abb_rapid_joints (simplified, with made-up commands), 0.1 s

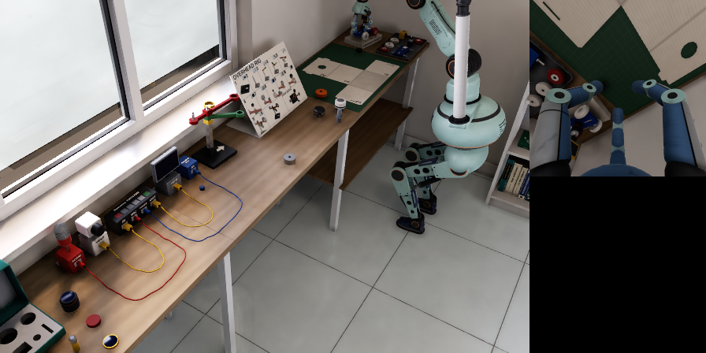R joints 18 34 55 5 80 -39, 577 -176 179, 1 2 -100, 94 35 1, 49, tips 0 -33 146, 28 16 147, -28 17 147. Torso joints 145. Base. Camera -485 2312 1309, 43 -64 -63, -83 -56 0
MoveAbsJ [18.0,33.7,54.9,4.7,80.3,-38.8], v10, fine, tool0;
g_MoveTo 48.9;
Set_thumb [0.0,-32.9,146.5];
Set_index [27.8,15.9,146.6];
Set_middle [-27.9,16.5,146.7];
Set_torso [144.9];
Set_base [0.0,0.0,0.0];

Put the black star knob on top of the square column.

MoveAbsJ [20.4,39.0,52.0,4.5,78.1,-49.3], v400, fine, tool0;
g_MoveTo 49.2;
Set_thumb [0.0,-32.4,146.7];
Set_index [28.1,16.0,146.7];
Set_middle [-27.8,16.6,146.4];
Set_base [0.1,0.2,0.0];
